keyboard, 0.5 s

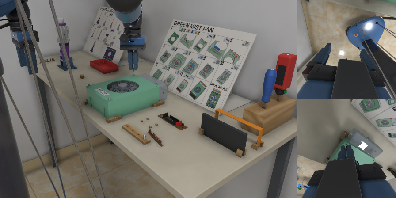R -61 341 1047, 0 100 0, 99 0 -13, 8. L -407 284 874, 0 100 0, 61 0 -79, 94. Base. Camera 451, 0 42 91, 100 0 0

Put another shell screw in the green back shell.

R> f1 w1 x8
